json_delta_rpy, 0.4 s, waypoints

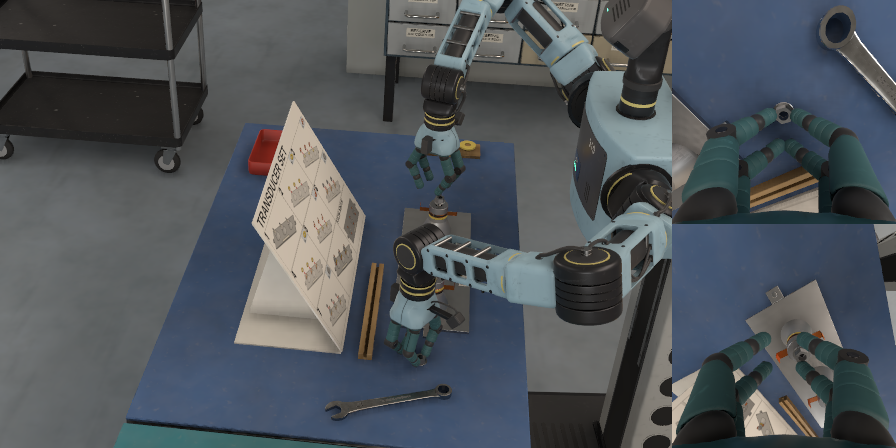R 381 -135 106, 0 -1 -100, -83 56 0, 26, tips 19 -21 132, 19 21 131, -19 21 131, -19 -21 131. L 438 268 15, 0 0 -100, 61 79 0, 13, tips 18 14 131, 19 -15 131, -19 -6 128, -19 7 128. Base. Camera 565 1517 1164, 1 -82 -58, -100 -2 2

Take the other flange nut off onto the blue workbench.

{"right": {"position": {"x": 7.5, "y": 28.5, "z": 0.7}, "rotation": {"roll": 0.4, "pitch": -0.4, "yaw": -44.3}, "index": {"index_x": 0.0, "index_y": 0.1, "index_z": 0.0}, "middle": {"middle_x": 0.0, "middle_y": -0.7, "middle_z": -0.2}, "ring": {"ring_x": 0.0, "ring_y": 0.7, "ring_z": -0.2}}, "left": {"position": {"x": 0.1, "y": 0.0, "z": -0.1}, "grip": 0.00, "thumb": {"thumb_x": 0.0, "thumb_y": -8.4, "thumb_z": -3.1}, "index": {"index_x": 0.0, "index_y": 11.7, "index_z": -4.8}, "middle": {"middle_x": 0.0, "middle_y": 3.3, "middle_z": -1.4}, "ring": {"ring_x": 0.0, "ring_y": -3.6, "ring_z": -1.5}}, "base": {"forward": 0.1, "left": 0.0, "turn_left": 0.0}}
